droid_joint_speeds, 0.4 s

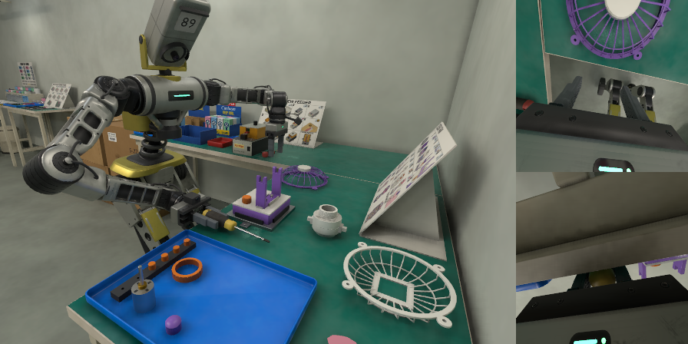R joints 48 53 -110 119 -53 -85 -63, 429 -206 22, 100 -1 -6, 1 100 0, 33. L joints 81 68 -82 124 -93 91 55, 357 265 98, 0 0 -100, -1 -100 0, 70. Torso joints 323. Base. Camera 819 -695 375, -47 82 -33, 86 50 3

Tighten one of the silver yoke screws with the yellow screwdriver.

[0.27, 0.20, 0.22, 0.56, 0.57, 0.08, -0.47, 1.00, 0.00, 0.00, 0.00, 0.00, 0.00, 0.00, 0.00, 0.36, 0.000, 0.000, 0.000, 0.000]
